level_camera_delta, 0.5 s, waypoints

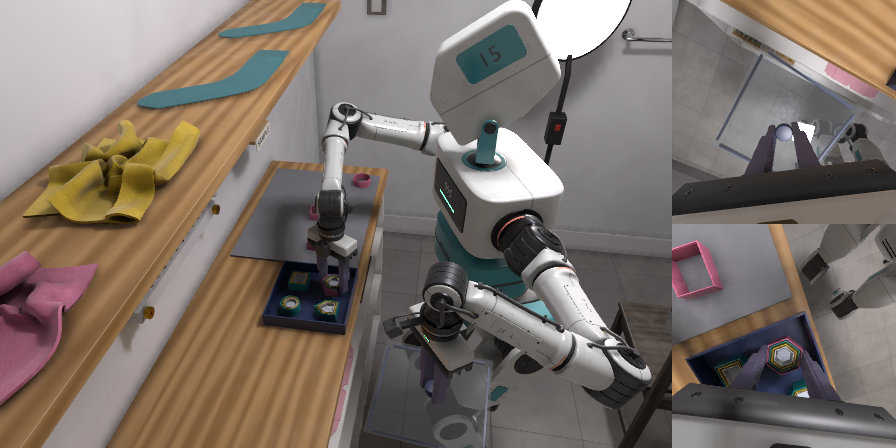R -36 959 1011, 0 100 -1, 76 0 -65, 58. L 152 817 576, 1 100 0, -41 0 91, 29. Base. Camera 985, -2 60 80, 100 3 0

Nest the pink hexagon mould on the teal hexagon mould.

R500500500501500500515 L500499500500500500490
